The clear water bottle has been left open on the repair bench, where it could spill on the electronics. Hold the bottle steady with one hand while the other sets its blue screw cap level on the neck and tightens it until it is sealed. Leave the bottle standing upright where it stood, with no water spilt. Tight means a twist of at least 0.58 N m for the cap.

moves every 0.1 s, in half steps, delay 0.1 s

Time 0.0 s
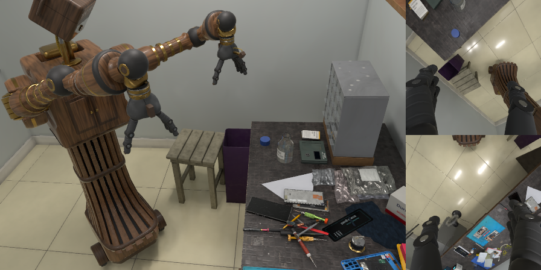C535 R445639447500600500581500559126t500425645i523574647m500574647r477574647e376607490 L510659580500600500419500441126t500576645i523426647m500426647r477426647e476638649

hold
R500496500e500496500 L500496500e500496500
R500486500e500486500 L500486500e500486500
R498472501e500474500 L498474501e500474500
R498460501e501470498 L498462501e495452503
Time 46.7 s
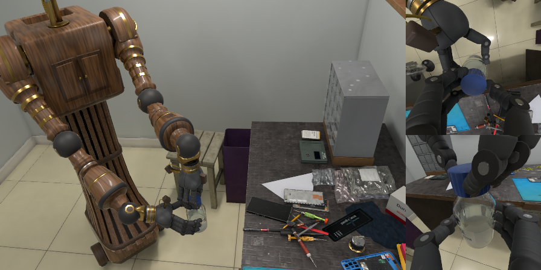C535 R468732452594529515515503401063t500464645i523543646m500545646r477545646e357671492 L470711451498600498554503584041t500530645i523482647m500471646r477485646e432653529

L498498501499590498500
L499498502499570498500t500478493i500513495m500512497r500511496
L499498502500548500500t500480493r500510496
L500498500500534500500t500481494i500511496m500511497
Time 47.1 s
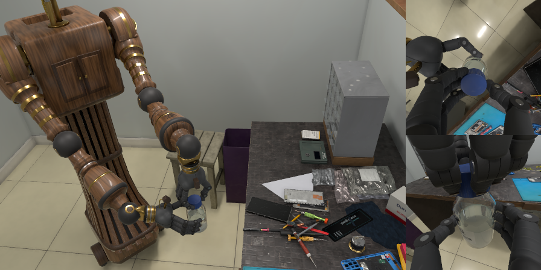C535 R468732452594529515515503401063t500464645i523543646m500545646r477545646e357671492 L470711451497600500594503535041t500530645i523482646m500471646r477485646e432652528

L500498500500526500500t500480494i500512496
L498498501500524500500t500477492i500514495m500513497r500511496
L499498502499524498500t500475491i500515495m500514497r500512496
L499498502499524498500t500473490i500516494m500515496r500512495
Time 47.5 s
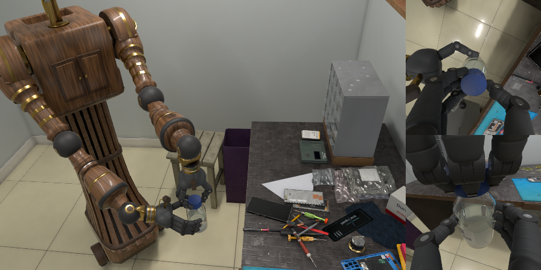C535 R468732452594529515514503401063t500464645i523543646m500545646r477544646e357672492 L470711451497600500599503513041t500530645i523482646m500472646r477485646e433651527

L500498500500524500500
L500498500500518500500
L501498502500514500500
L499498502500512500500
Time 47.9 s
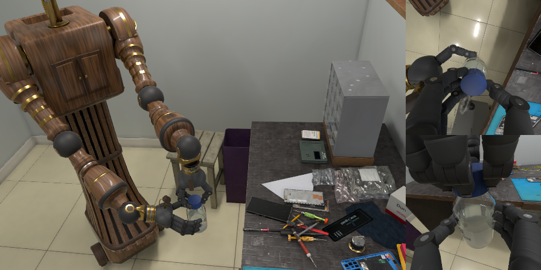C535 R469732452595529514513503401063t500464645i523542646m500545646r477544646e357672493 L470711451497600501600503499040t500530644i523482646m500472646r477486646e433650527

R498498501500500500500 L498498501500498500500
L498498501
hold
hold
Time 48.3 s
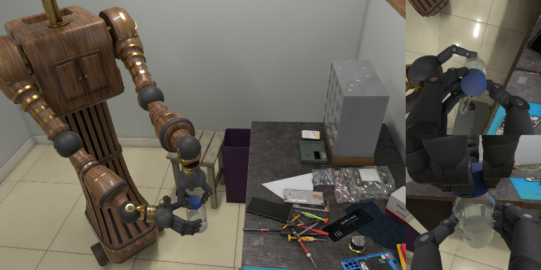C535 R469732452595529512512503401063t500464645i523542646m500544646r477544646e356673494 L470711451497600501600503499040t500530644i523482646m500472646r477486646e433650527

hold
L499496502500510500500
R499496502 L499496502500520500500
L498498501500522500500
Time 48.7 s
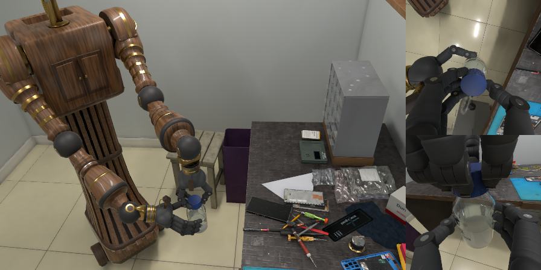C535 R469732452595529513512503401063t500464645i523542646m500544646r477544646e357672493 L470711451497600501600503498040t500530644i523482646m500472646r477486646e433650527

L498498501500520500500
L498496501500514500500
hold
Rt500529492i500486499r500484498
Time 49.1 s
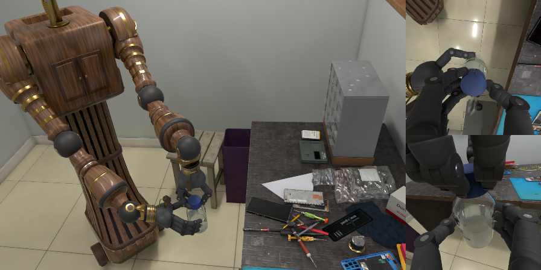C535 R469732452595529512511503401063t500463645i523542646m500544646r477544646e356673494 L470711451497600502599503486040t500529644i523482646m500472646r477486646e433650527

hold
hold
L501496502498512501500
L501496502498518501500t500474491i500517493r500511496
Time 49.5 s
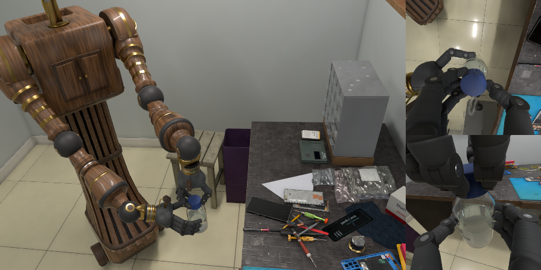C535 R469732452595529511511503401064t500463645i523542646m500544646r477544646e356673494 L470711451497600502599503486040t500529644i523482646m500472646r477486646e433650527

L499496502500514500500
L498496501
hold
hold
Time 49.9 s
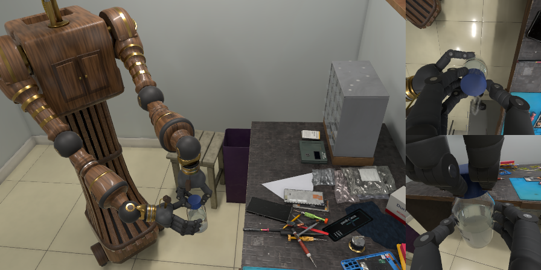C535 R469732452595530511511503401064t500463645i523541646m500544646r477543646e356673494 L470711451497600501598503480040t500529644i523482646m500472646r477487646e433650527

hold
hold
hold
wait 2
L501494502t500487496i500509497m500508498r500505498
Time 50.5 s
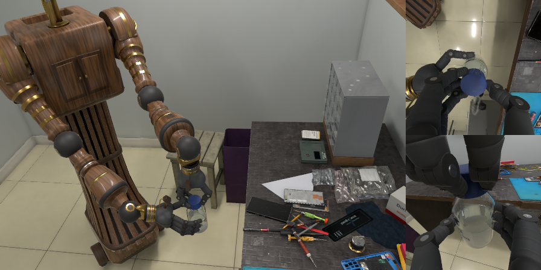C535 R469732452595530511511503401064t500463645i523541646m500544646r477543646e356673494 L470711451497600501598503480040t500529644i523482646m500472646r477487646e433650527

L501492502t500499500i500501500m500501500r500501500
Lt500502500i500499500m500498500r500498500
L498492501500502500500t500502500i500498500m500497500r500497500
L498494501499492498500t500503500i500497499m500496500r500495500
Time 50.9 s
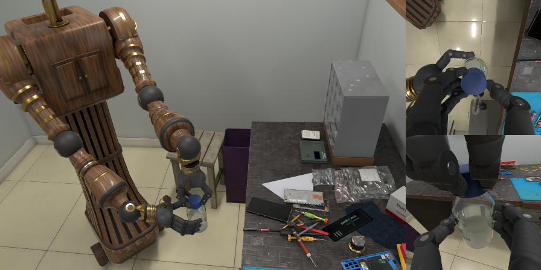C535 R469732452595530512512503401063t500463645i523541646m500544646r477543646e356673494 L470711451497600502598503479043t500532645i523479647m500470646r477486646e433650527

L499496502498478499500t500508500i500489499m500492500r500486500
L499500502496458501500t500511500i500483499m500492500r500480500
L501500502496442501500t500507500i500486500m500496500r500479500
L501500502496434501500t500502500i500492500r500488500
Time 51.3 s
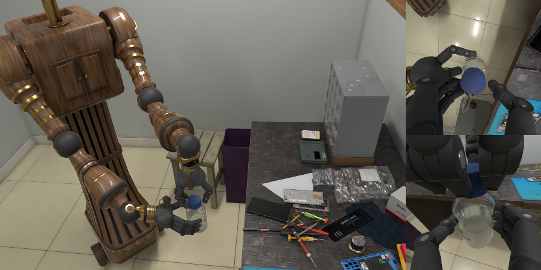C535 R468732452595529513513503401063t500463645i523541646m500544646r477543646e357672493 L470710451497600499600503502058t500539645i523467646m500463646r477471646e432652528

L499500504497430503500t500499500i500498500
L499500502497428503500t500498500
L499500502495426503500
L499500502495426505500
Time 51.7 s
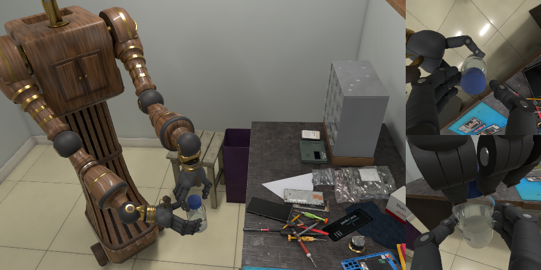C535 R468732452595529514513503401063t500463645i523541646m500544646r477543646e357672493 L470710451497600495584505553059t500539645i523463646m500463646r477463646e432656530

L499498502496428507500
L499500502496428507500
L499502504496428507500
L501498502496428507500
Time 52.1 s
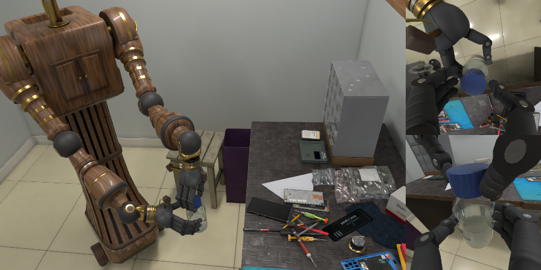C535 R468732452595529514513503401063t500463645i523541646m500544646r477543646e357672493 L470711451497599490543511590058t500539645i523463646m500463646r477463646e431659532

L501500502496428509500
L501500502497428511500
L499500502497428511500
L499500502497428511500
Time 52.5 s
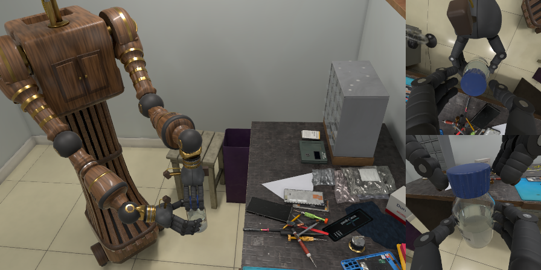C535 R468732452595529514513503401063t500463645i523541646m500544646r477543646e357672493 L470711452496599486495514599058t500539645i523463646m500463646r477463646e430662534

L499500502495428512500
L501498502495428514500
L499500502496430516500
L499500502498430515500
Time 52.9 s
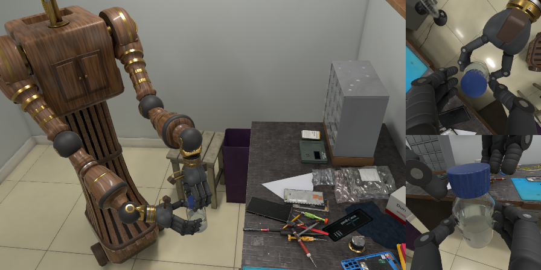C535 R468732452595529514513503401063t500463645i523541646m500544646r477543646e357672493 L470711452496598480437513577058t500539645i523463646m500463646r477463646e429665537

L499498502498430515500
L499498502496432516500
L499500502496438516500
L501500502497456511500
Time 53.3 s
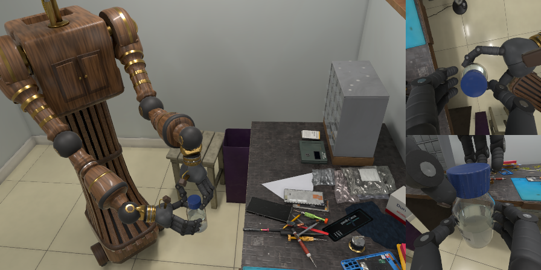C535 R468732452595529514513503401063t500463645i523541646m500544646r477543646e357672493 L470711452496597476409506540058t500539645i523463646m500463646r477463646e429668539

L501498502500474506500
L499498502499488504500
hold
L498500501500500500500
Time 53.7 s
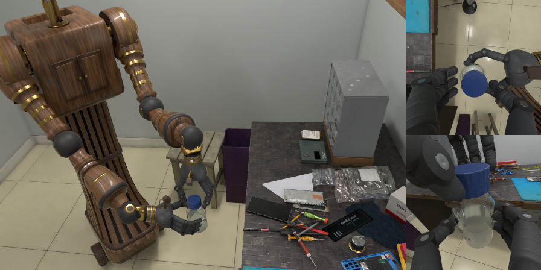C535 R469732452595529514513503401063t500463645i523541646m500544646r477543646e357672493 L470711452495596474402500517058t500539645i523463646m500463646r477463646e429669540

hold
Lt500496500i500504500m500504500r500504500
Lt500495500i500505500m500505500r500505500
Li500505500m500505500
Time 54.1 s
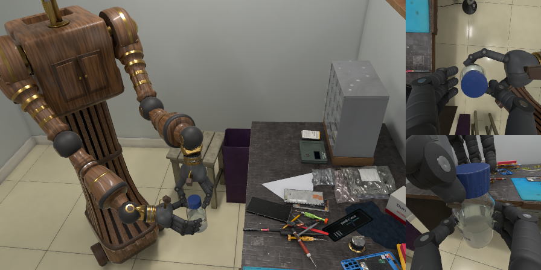C535 R468732452595529514513503401063t500463645i523541646m500544646r477543646e357672493 L470712452495596474402500517055t500538645i523464646m500465646r477464646e429669540

Lt500495500i500505500m500505500r500505500
Lt500495500i500505500m500505500r500504500
Lt500495500i500505500m500505500r500504500
Lt500495500i500505500m500505500r500504500
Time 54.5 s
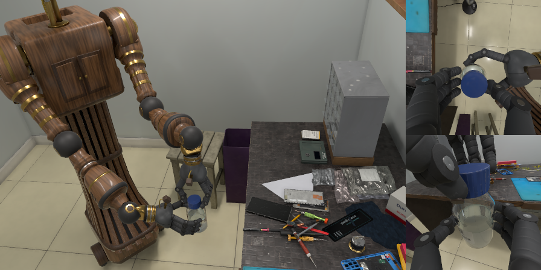C535 R468732452595529514513503401063t500463645i523541646m500544646r477543646e357672493 L470712452495596474402500517045t500533645i523470647m500470647r477469646e429669540

Lt500501500i500505500m500501500r500504500
Lt500501500i500505500r500504500
Li500505500r500504500
Li500505500r500504500
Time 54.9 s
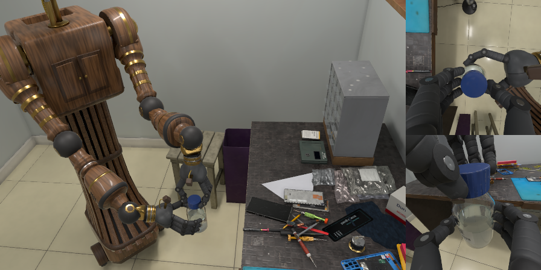C535 R469732452595530514513503401063t500463645i523541646m500544646r477543646e357672493 L470712452495596474402500517044t500533645i523476647m500471647r477474646e429669540

Li500505500r500504500
Li500505500r500504500
Li500505500r500504500
Li500502500r500504500
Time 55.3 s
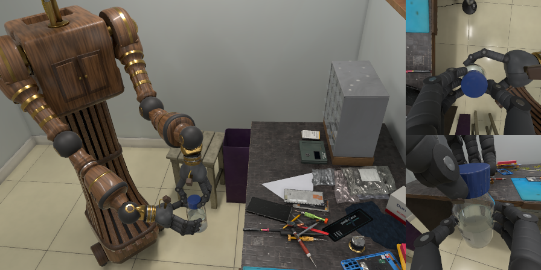C535 R468732452595529514513503401063t500463645i523541646m500544646r477543646e357672493 L470712452495596474402500517044t500533645i523481647m500471647r477478646e429669540

Li500499500r500504500
Li500499500r500504500
Lt500499500i500502499r500499500
Lt500494499i500505499m500503499r500502499
Lt500490498i500506498m500505499r500504499
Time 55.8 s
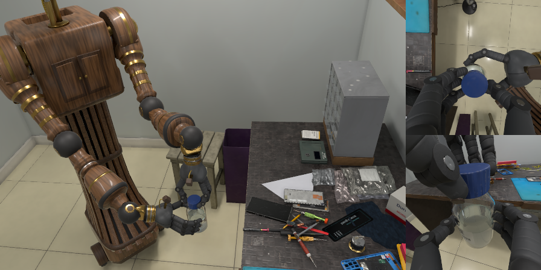C535 R468732452595529514513503401063t500463645i523541646m500544646r477543646e357672493 L470712452495596474402500517044t500533645i523481647m500471647r477480647e429669540

Lt500494498i500504499m500503499r500503499
Lt500493499m500503500r500503499
Lt500492499i500505499m500504500r500504499
hold
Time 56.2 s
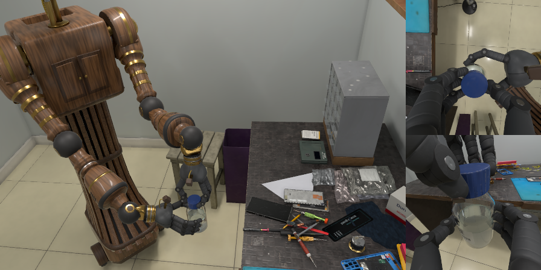C535 R468732452595529514513503401063t500463645i523541646m500544646r477543646e357672493 L470712452495596474402500517042t500532645i523482647m500472646r477481646e429669540

Lt500491498i500506499m500505499r500505499
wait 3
L499500502
hold
hold
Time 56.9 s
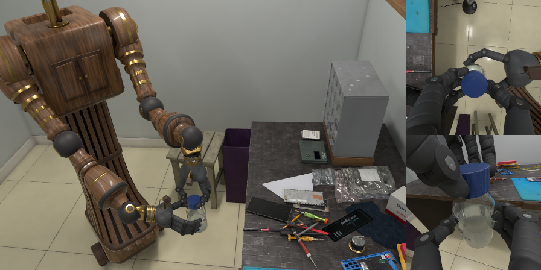C535 R468732452595529514513503401063t500463645i523541646m500544646r477543646e357672493 L470712452495596474402500517041t500531645i523482647m500473647r477482646e429669540

hold
Rt500516497i500493500m500493500r500492500
R498496501t500501500i500500501m500500501r500500501 L501500502
R496496499t500498500i500501500m500501500r500501500 L502500501
